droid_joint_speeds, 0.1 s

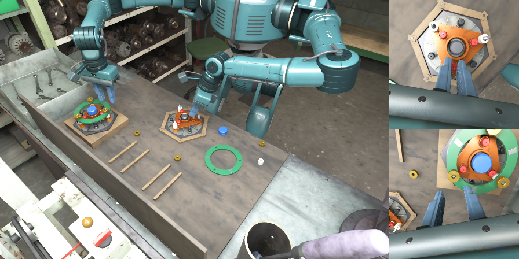R joints 91 48 -91 85 -90 90 -155, 523 -277 137, 0 0 -100, 22 -97 0, 33. L joints 90 24 -103 115 -106 59 -153, 380 -26 80, 13 -34 -93, -93 -37 1, 11. Torso joints 370. Base. Camera 932 313 650, -60 -36 -71, -52 86 0

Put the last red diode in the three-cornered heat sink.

[0.00, 0.00, 0.00, 0.01, 0.00, 0.00, 0.00, 0.70, -0.02, -0.04, -0.03, -0.03, -0.02, 0.01, 0.00, 1.00, 0.000, 0.000, 0.000, 0.00]
